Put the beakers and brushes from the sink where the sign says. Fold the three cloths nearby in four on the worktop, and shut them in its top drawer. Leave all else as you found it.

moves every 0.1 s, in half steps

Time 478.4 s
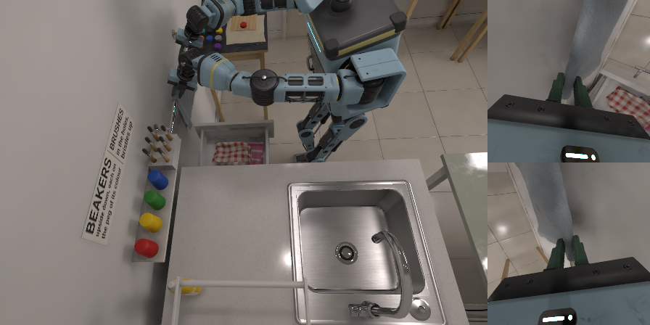C563 R414726503446584492416445499017e494704561 L411725450445583499583555501020e508684412

R502500502500500500497 L504494501
R502498500502500500497
R502498500502500500497 L504494501
R502498498500500500497 L504494501500500500497
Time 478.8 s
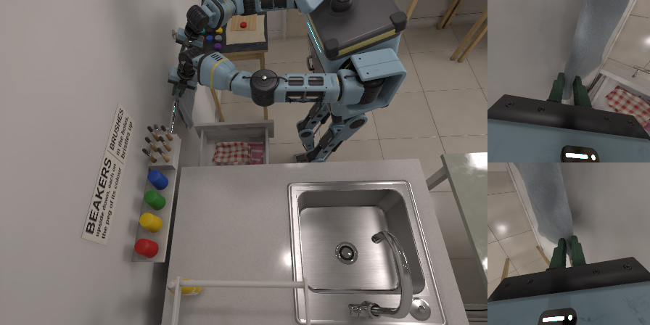C563 R414725503446584493416445499012e494704561 L412723450445583499583555501019e508683411

R502498500500500500497 L502496498500500500497
R502498500 L500500498500500500497
R502496500500500500497 L500498500500500500497
R502496500 L500498500500500500497
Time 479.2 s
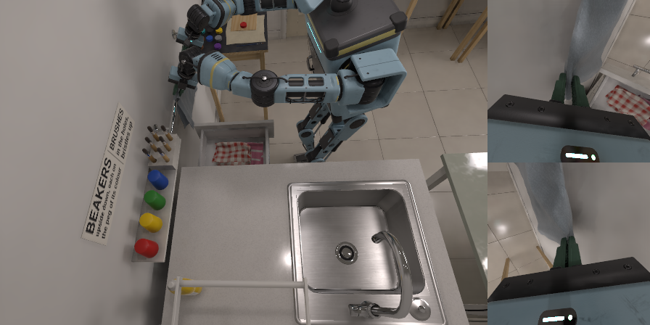C563 R415725503446584493416445499002e494704561 L412722450445584499584555500011e508683410

R502496500 L502498500500500500497
R502496498 L502498498500498500497
R502494498 L502496498
L502496500500500500497
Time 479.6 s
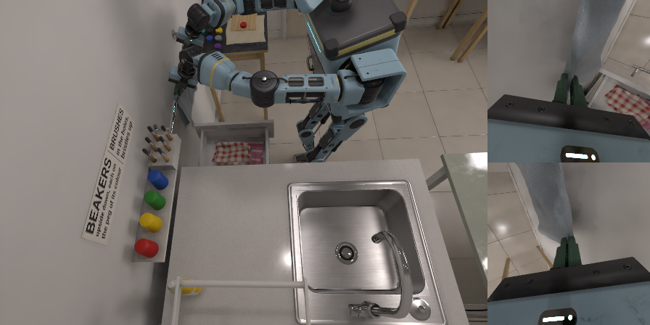C563 R415724503445584493416445499002e494704561 L413722450445584499584555501003e508682409

R502496500 L502496500
R502496500 L502498500e501492496
R502496500 L502498500
R504494501 L502496500
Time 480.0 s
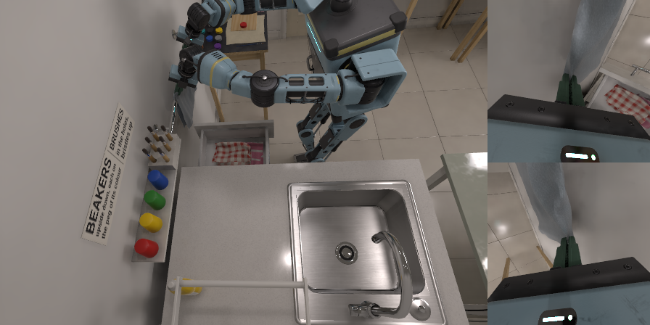C563 R416723503446584493416445499002e494703561 L413721450445583499583555501002e508681409

R504494501 L504496501
R504492499 L504492499
R504492499 L504490499
R504492499 L504492499
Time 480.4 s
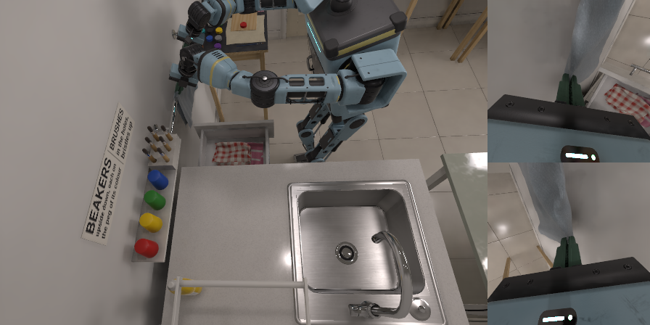C563 R417722503446584493416445499002e494703562 L414720450445583499583555501002e508680408

hold
R502498500 L502498500
hold
hold
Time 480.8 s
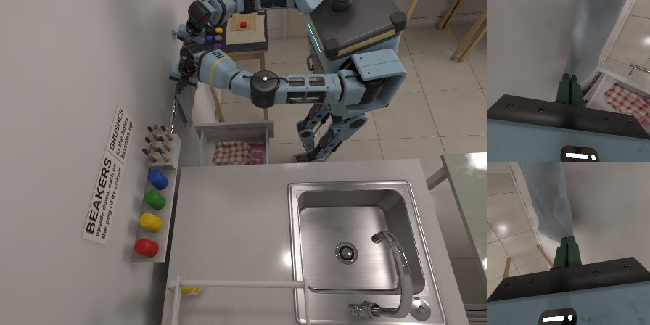C563 R417721503446584493416445499002e494703562 L415719450445584499584555501002e508680407

hold
hold
hold
hold
hold
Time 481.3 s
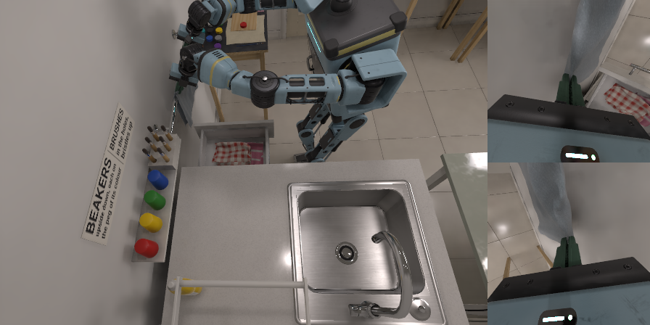C563 R417721503446584493416445499002e494703562 L415719450445584499584555501002e508680407

hold
hold
hold
hold
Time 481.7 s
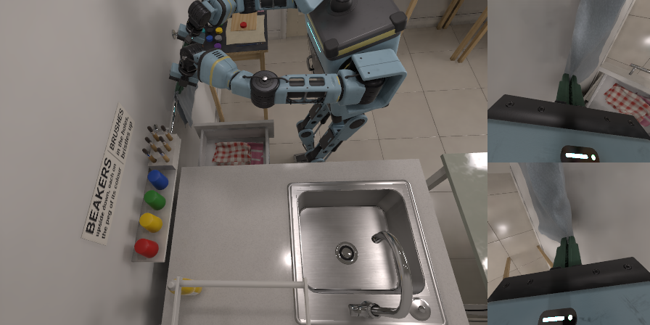C563 R417721503446584493416445499002e494703562 L415719450445584499584555501002e508680407

hold
R502492500500500502497 L504492499500500500497
R506482499 L508484500502500502500
R510470500499500504500e500484508 L513472499501500504500
